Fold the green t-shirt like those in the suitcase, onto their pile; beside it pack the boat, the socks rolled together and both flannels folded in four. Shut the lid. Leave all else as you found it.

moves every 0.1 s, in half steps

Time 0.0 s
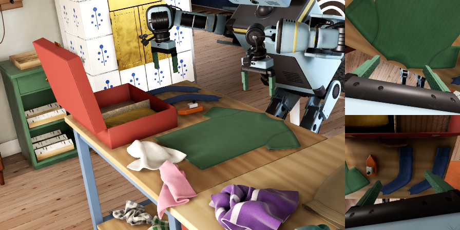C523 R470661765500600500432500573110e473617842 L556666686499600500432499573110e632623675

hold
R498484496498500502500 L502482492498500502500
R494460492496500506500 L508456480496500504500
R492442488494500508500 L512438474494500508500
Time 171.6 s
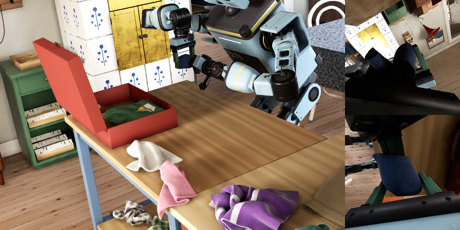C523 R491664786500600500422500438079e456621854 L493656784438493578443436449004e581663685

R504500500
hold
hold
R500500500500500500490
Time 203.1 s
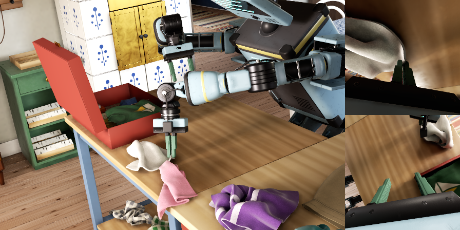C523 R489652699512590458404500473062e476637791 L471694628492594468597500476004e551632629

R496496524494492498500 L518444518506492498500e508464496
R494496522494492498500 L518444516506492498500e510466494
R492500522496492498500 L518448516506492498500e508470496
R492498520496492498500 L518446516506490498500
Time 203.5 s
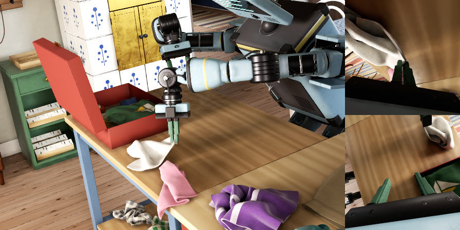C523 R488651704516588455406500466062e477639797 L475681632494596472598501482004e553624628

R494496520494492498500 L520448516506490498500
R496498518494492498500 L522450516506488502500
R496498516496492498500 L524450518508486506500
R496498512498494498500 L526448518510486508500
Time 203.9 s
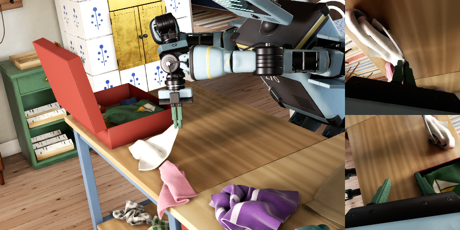C523 R487650708519586453408500462062e478640802 L479671635495597476599502489004e556619625

R494498510498494498500 L526450518510486508500
R496498512496494498500 L526450518508486506500e526466486
R496498512496494498500 L526450518508486506500
R496498512498494498500 L526450518510484508500
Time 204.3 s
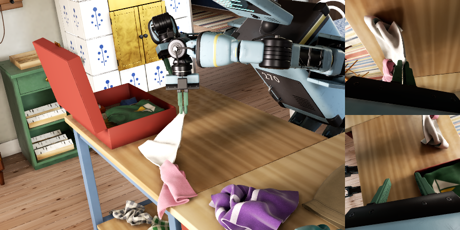C523 R486650711523584451410500457062e478641805 L485659640491598482600509501004e562612621

R496498510498494498500 L528452518510484508500
R496498510496494498500 L526450516510486508500
R496498510496494498500 L526450518508486506500
R496500510496494498500 L528450520508484506500
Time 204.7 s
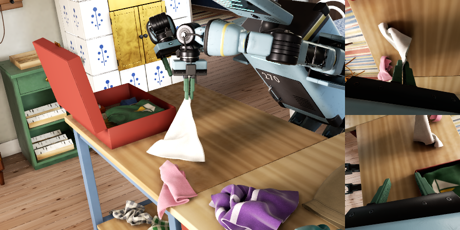C523 R485649713526583451412500453062e479642807 L491648643487598488598514513004e567608618

R498500510498494498500 L528450520510486508500e526472492
R498500508 L530448520512486506500
R498498506 L532448522514484504500
R498498506 L532448524516484502500
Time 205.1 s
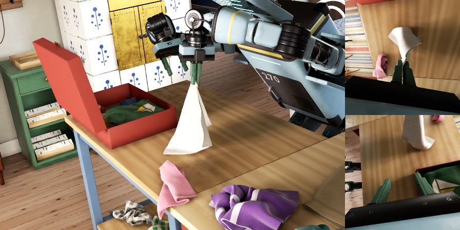C523 R484649715529582451413500450062e479643808 L498637648484599495595517525004e573602616

R500500506 L532448524518486502500
R500500506 L532446524516486502500
R500500504 L534448524516484502500e526478496
R500500504 L534448526516484502500e526476498
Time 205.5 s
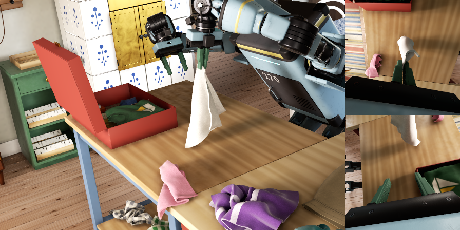C523 R484649716528582451413500451062e480643809 L505626653482598505592515537004e578599615

R500500506 L532446526516486502500
R500500506 L532446524516486502500
R500500504 L530452522516486502500
R500500502 L520470514510492502500
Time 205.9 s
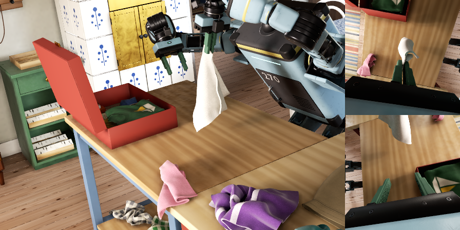C523 R484649717528582451413500451062e480643810 L512614659479597515587511548004e583595614

hold
hold
hold
hold
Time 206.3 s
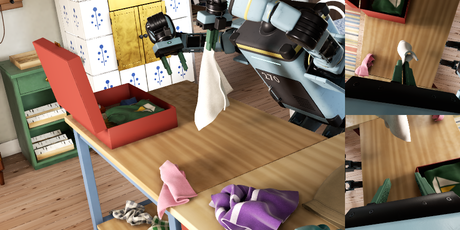C523 R484649717528582451413500451062e480643810 L513613659479596516586511549004e584595614

L500500500500498500500
hold
hold
hold
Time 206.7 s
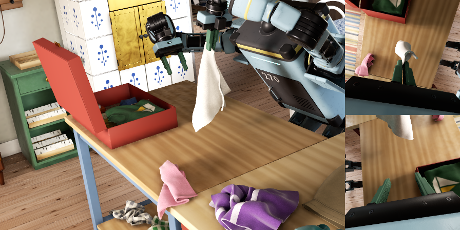C523 R484649717528582451413500451062e480643810 L513613659479596516586511550004e584595614

hold
hold
hold
hold
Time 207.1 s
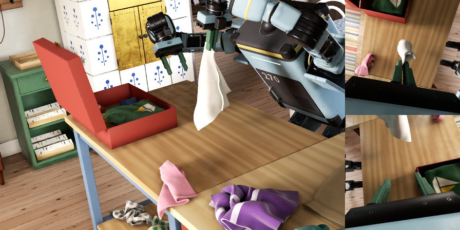C523 R484649717528582451413500451062e480643810 L513613659479596516586511550004e584595614

hold
hold
hold
hold
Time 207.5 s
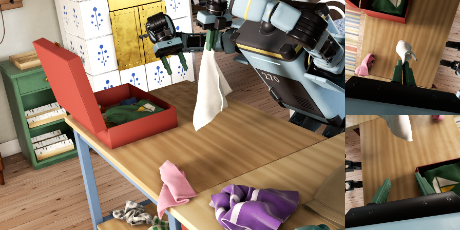C523 R484649717528582451413500451062e480643810 L513613659479596516586511550004e584595614

hold
hold
hold
hold
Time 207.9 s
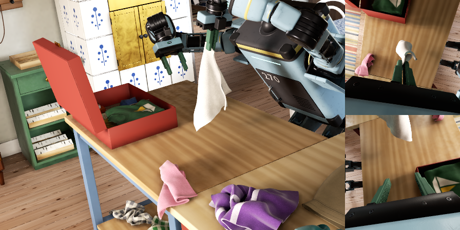C523 R484649717528582451413500451062e480643810 L513613659479596516586511550004e584595614

hold
hold
hold
hold
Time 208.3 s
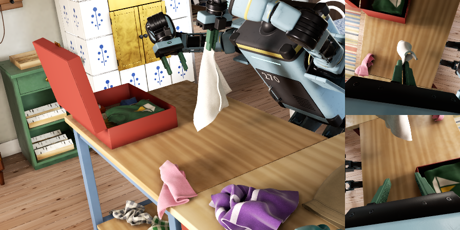C523 R484649717528582451413500451062e480643810 L513613659479596516586511550004e584595614

hold
hold
hold
hold
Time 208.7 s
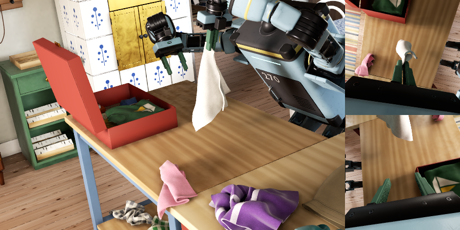C523 R484649717528582451413500451062e480643810 L513613659479596516586511550004e584595614

hold
hold
hold
hold
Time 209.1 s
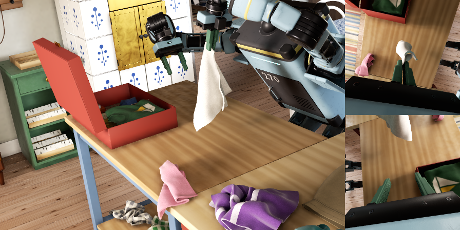C523 R484649717528582451413500451062e480643810 L513613659479596516586511550004e584595614

hold
R506500490494502498500 L498500498500490500500
R512502480490504496500 L496500496500480500500e494508498
R514502476490506496500 L498498496500474500500
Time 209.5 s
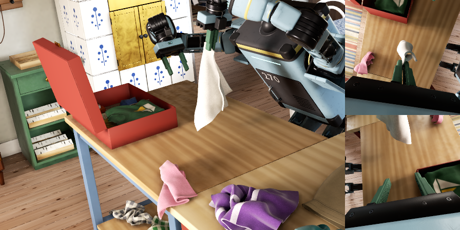C523 R485649715529580447412500452062e480644810 L513613659478596514582511556004e583595614

R514502476490506496500 L498500496500474500500
R516500476490506496500 L498498494500474500500
R514502476490506496500 L496500494500474500500
R514502476490506496500 L496500494500476500500
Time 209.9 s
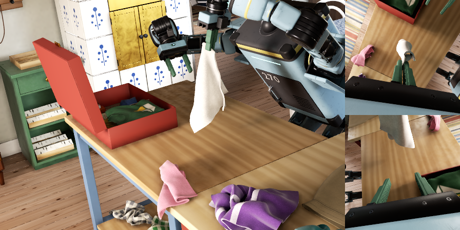C523 R488650710528575440410499456062e480646810 L512613658476597510570510571004e584594614

R514502476488506496500 L498500496500476500500
R514500476488506496500 L498500496500474502500e494504500
R514500476490506496500e500504500 L498500496500474502500
R514502476490504496500e500502500 L498500494500476500500
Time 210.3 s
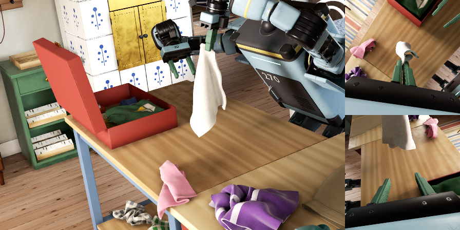C523 R491650705528569433408498460062e480648810 L512613657474596505556510582004e583595614

R514502476490504496500 L498498494498476500500
R512502478490506496500 L498500496498474500500
R512500476490506496500 L498500496500474500500
R514500476490506496500 L498500494500476500500
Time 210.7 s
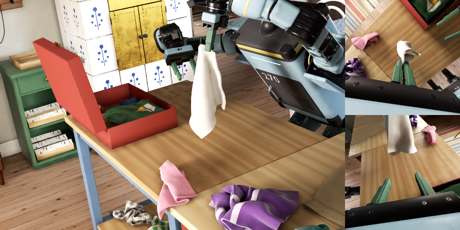C523 R494650700527563427407498464062e480650809 L511613656473596500540511591004e583593615

R514502476488506496500 L498500494500476500500
R514502478488506496500 L498500494500474500500
R514500478490506496500 L498500496500474500500
R514500476490506496500 L498500496500476500500
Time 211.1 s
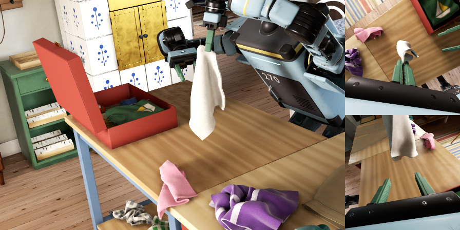C523 R497650695525556421405498468062e480652808 L511613655474596495522511597004e583591617

R512502476490506496500 L500500494500476500500
R512502476490506496500 L500500494500474500500
R514500476490506496500 L498498496500474500500
R514500478490506496500 L498498496500476500500e490504504
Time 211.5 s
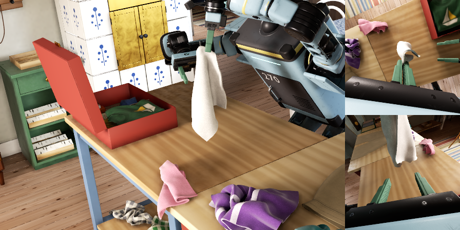C523 R500650689523549416404499473062e480654805 L510613653476597491504511599004e583590618

R514502478490506496500 L500500494500476500500
R514502476490506496500 L498502494500476500500
R512500476490506496500 L498500496500474500500
R512500478488506498500 L500500496500474500500
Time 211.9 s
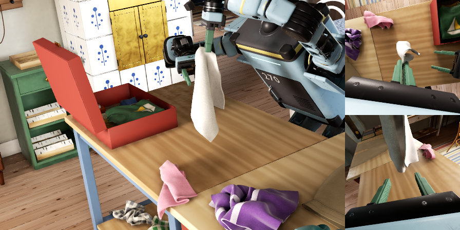C523 R503651684521542412403500477062e479657803 L510613652478597486485510598004e581590619

R512500480490506498500 L500498496498476500500
R508500488494502498500
R504500496 L500500500500496502500
Re500494504
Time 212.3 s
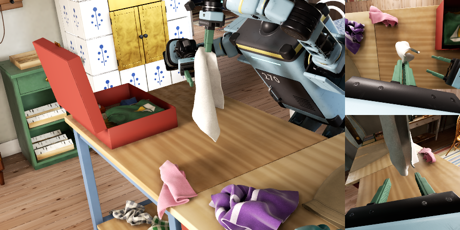C523 R505651682519538409402500479062e479659801 L510613652479596484475511596004e581589620

R500500500
hold
hold
hold
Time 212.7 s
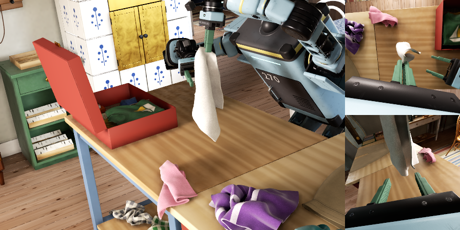C523 R505651681519538409402500479062e479658802 L510613652479596484475511596004e581589620

hold
hold
hold
hold
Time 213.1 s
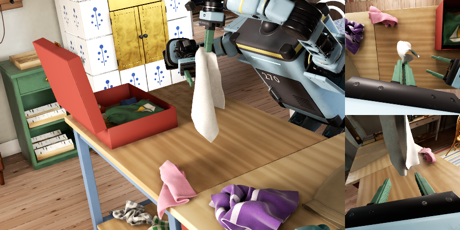C523 R505651682519538409402500479062e479658802 L510613652479596484475511596004e581589620

hold
hold
hold
hold
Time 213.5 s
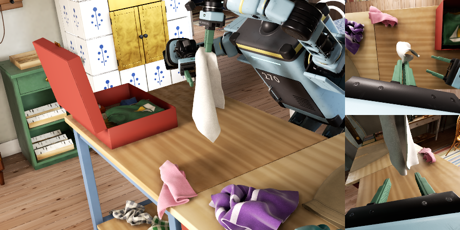C523 R505651682519538409402500479062e479658802 L510613652479596484475511596004e581589620

hold
hold
hold
hold
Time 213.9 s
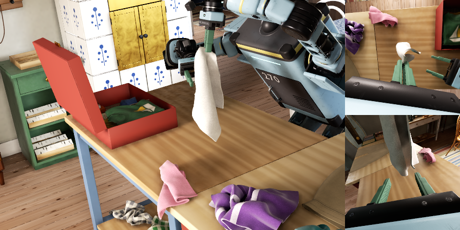C523 R505651682519538409402500479062e479658802 L510613652479596484475511596004e581589620

hold
hold
hold
hold
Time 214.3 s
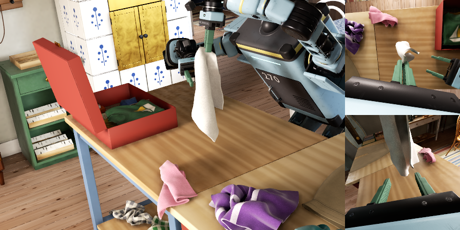C523 R505651681519538409402500479062e479658802 L510613652479596484475511596004e581589620

hold
hold
hold
hold
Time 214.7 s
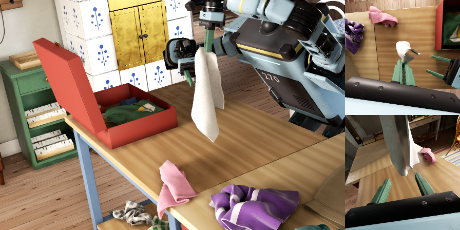C523 R505651681519538409402500479062e479658802 L510613652479596484475511596004e581589620

hold
hold
hold
hold
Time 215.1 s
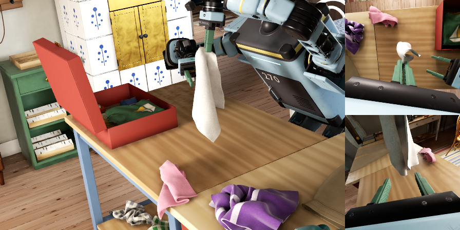C523 R505651681519538409402500479062e479658802 L510613652479596484475511596004e581589620

hold
hold
hold
hold
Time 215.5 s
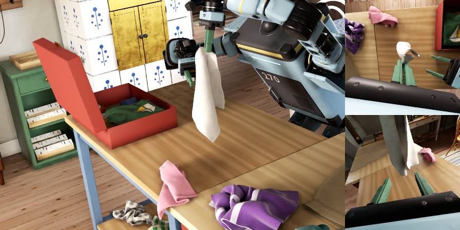C523 R505651681519538409402500479062e479658802 L510613652479596484475511596004e581589620

R496504486502502500493
R492506474504504500488
R490506468506504502500
R490508470508504502483
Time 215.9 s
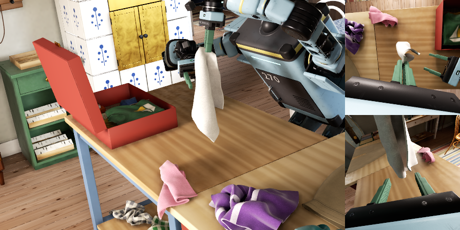C523 R503652677517540410402500481062e478658796 L510613652479596484475511596004e581589620

R490508472506504502500
R492508472506502500500
R496508472
R500510474
